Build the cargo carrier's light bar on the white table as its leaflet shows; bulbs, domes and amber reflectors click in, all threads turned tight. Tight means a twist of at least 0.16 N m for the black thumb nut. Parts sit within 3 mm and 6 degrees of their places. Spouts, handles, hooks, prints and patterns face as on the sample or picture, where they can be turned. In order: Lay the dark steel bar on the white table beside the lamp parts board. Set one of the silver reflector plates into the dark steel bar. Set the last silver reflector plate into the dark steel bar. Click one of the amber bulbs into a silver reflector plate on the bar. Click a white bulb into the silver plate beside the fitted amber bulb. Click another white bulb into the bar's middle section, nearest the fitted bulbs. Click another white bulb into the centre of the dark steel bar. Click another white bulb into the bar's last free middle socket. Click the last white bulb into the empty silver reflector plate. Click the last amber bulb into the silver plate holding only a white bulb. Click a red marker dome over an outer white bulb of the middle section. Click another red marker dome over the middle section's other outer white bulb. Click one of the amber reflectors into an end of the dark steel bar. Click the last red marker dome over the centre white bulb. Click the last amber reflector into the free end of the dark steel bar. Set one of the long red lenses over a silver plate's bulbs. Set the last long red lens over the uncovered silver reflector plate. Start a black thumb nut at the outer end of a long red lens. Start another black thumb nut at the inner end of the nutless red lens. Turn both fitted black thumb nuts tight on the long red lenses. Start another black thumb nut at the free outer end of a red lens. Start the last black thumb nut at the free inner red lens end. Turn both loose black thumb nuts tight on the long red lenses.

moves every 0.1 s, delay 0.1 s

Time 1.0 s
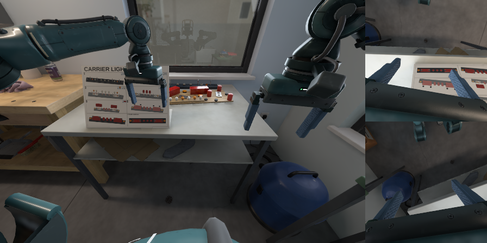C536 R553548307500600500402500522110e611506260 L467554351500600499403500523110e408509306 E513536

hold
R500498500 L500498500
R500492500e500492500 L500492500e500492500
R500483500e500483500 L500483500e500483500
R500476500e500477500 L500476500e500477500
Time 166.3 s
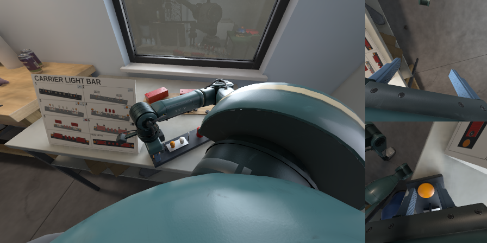C546 R471611312499600501452499587045e535565351 L374551255501600500438500422110e388506182 E448546

R502477503500500500523
R508468508499501500500
R515465514499503500500
R522468521500505499500
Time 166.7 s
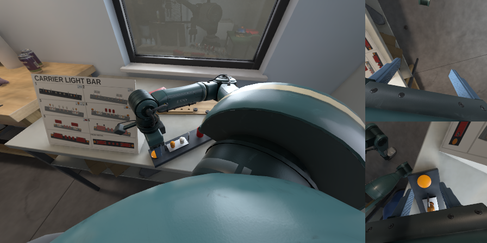C546 R475598316499600500454500589068e539558352 L374551255501600500438500422110e388506182 E448546

R528474528500506499500
R532480534500507500500
R534487539500507500500
R534493543500507500500
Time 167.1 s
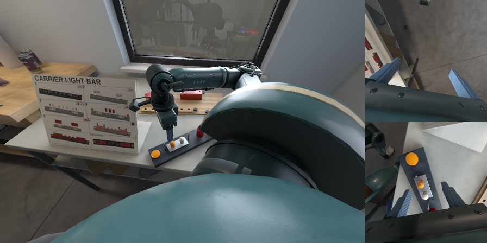C546 R488590331499600500463500593068e558548349 L373551255501600500438500422110e388506182 E448546

R533497546500507500500
R531500547500507500500
R528500549500507500500
R525501550500508499500
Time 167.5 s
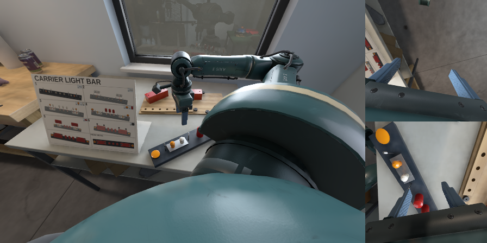C546 R501589351499600500473500596068e575537341 L373551255501600500438500422110e388506182 E448546

R523501552500508499500
R520501553501507500500
R518500554501507500500
R514500555501507500500
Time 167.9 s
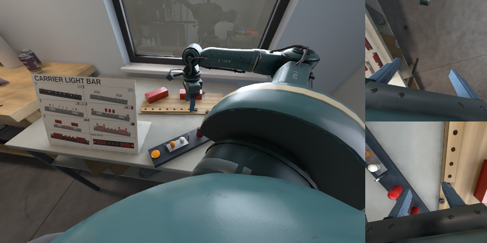C546 R509590373499600500483500599068e577536339 L373551255501600500438500422110e388506182 E448546

R510501556500507500500
R507501557500507500500
R504502557501507499500
R501504557501507499500
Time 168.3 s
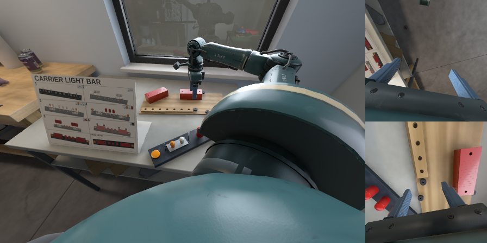C546 R512590394498600499492501600068e569542345 L374551255501600500438500422110e388506182 E448546

R499508556501507500500e460517518
R497514552501506500500e457513516
R496517542501504499500e459510512
R496518525501502499500e472507508
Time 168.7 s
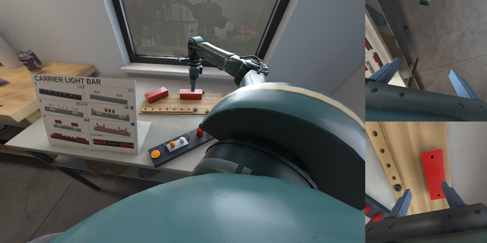C546 R511596416498600499501501600068e552548352 L374551255501600500438500422110e389506182 E448546

R497514511
R498507504
R498502501
hold
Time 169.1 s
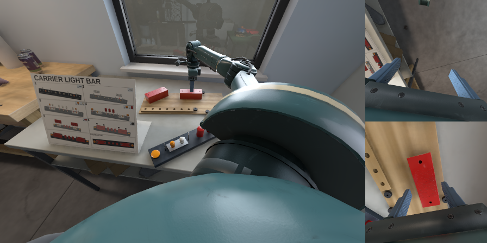C546 R511598418498600500501500600068e548549352 L374550255501600500438500422110e389505182 E448546

hold
hold
R500508500
R500516500
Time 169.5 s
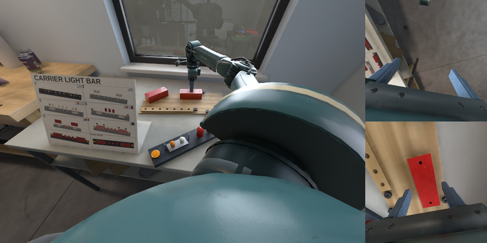C546 R511601418498600500501500600068e548549352 L374550255501600500438500422110e389505182 E448546

R500522500
R499522500
R500518500
R500511500
